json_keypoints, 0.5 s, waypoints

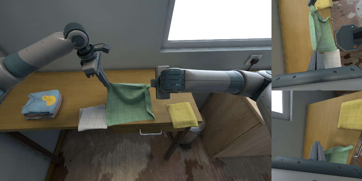R 593 -126 999, 65 2 -76, -76 0 -65, 2. L 597 118 1017, 6 -23 -97, -100 -1 -6, 2. Base. Head -3 49. Camera 134 -4 1488, 66 -3 -75, -5 -100 0
{"right": {"points": [514.8, -129.1, 1090.1, 601.7, -126.2, 1006.8, 584.9, -126.1, 992.2]}, "left": {"points": [589.5, 144.7, 1133.6, 586.0, 117.5, 1016.3, 608.0, 117.6, 1017.7]}, "base": [0.0, 0.0, 0.000], "head": [-0.050, 0.851]}

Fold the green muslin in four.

{"right": {"points": [529.8, -129.1, 1049.9, 630.1, -129.8, 982.8, 614.3, -129.9, 963.8]}, "left": {"points": [626.7, 139.5, 1107.1, 617.4, 114.4, 989.7, 637.4, 114.5, 989.8]}}
